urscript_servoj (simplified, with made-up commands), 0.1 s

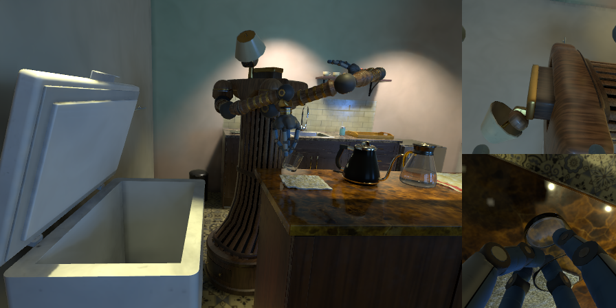R joints -52 85 -62 52 70 -103 -21, 289 562 1150, -6 8 -100, -50 86 10, 0, tips 0 -4 175, 32 4 189, 0 15 183, -26 2 189. L joints 101 110 82 82 160 -95 132, -395 374 1585, 18 -98 2, -77 -16 -62, 195, tips 0 110 179, 110 0 179, 0 -110 179, -110 0 179. Torso joints 366. Camera 1346 1368 1398, -64 -74 -21, -76 64 4
right: servoj([-0.9073, 1.4788, -1.0831, 0.8999, 1.2258, -1.7909, -0.3641])
right: rq_move(255)
right: set_thumb([0.000, -0.004, 0.175])
right: set_index([0.032, 0.004, 0.189])
right: set_middle([0.000, 0.015, 0.183])
right: set_ring([-0.026, 0.002, 0.189])
left: servoj([1.7654, 1.9114, 1.4361, 1.4256, 2.7865, -1.6510, 2.2988])
left: rq_move(0)
left: set_thumb([0.000, 0.110, 0.179])
left: set_index([0.110, 0.000, 0.179])
left: set_middle([0.000, -0.110, 0.179])
left: set_ring([-0.110, 0.000, 0.179])
set_torso([0.366])

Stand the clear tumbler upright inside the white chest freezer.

right: servoj([-0.9313, 1.4955, -1.0965, 0.8651, 1.2159, -1.8036, -0.3724])
right: set_index([0.031, 0.006, 0.189])
right: set_middle([0.000, 0.006, 0.179])
right: set_ring([-0.025, 0.004, 0.188])
left: servoj([1.7655, 1.9120, 1.4358, 1.4265, 2.7864, -1.6506, 2.2987])
